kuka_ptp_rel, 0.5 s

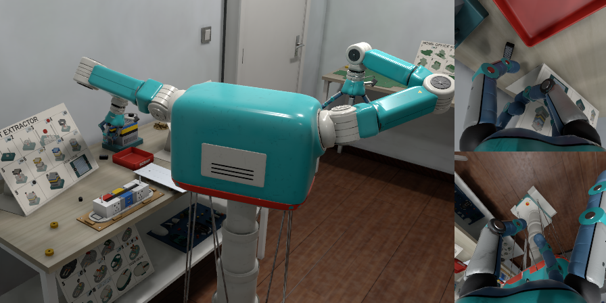R joints 86 77 -55 122 113 -101 -112, 354 -273 359, 0 0 -100, -100 0 0, 19, tips 0 -16 123, 93 0 111, 0 16 123, -96 0 108. L joints 31 101 -60 92 -93 67 -87, 304 671 114, -12 24 -96, -7 -97 -23, 0, tips 0 -17 99, 28 0 123, 0 -19 87, -28 0 123. Torso joints 492. Base. Camera -1283 -352 912, 87 28 -41, 32 -95 4

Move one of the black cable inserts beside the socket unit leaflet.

R: PTP_REL {A1 -0.02, A2 0.06, A3 0.02, A4 0.04, A5 0.02, A6 0.02, A7 -0.02}
R: GRIP(18.9)
L: PTP_REL {A1 1.30, A2 -10.70, A3 -0.38, A4 -17.92, A5 -4.48, A6 -1.16, A7 11.01}
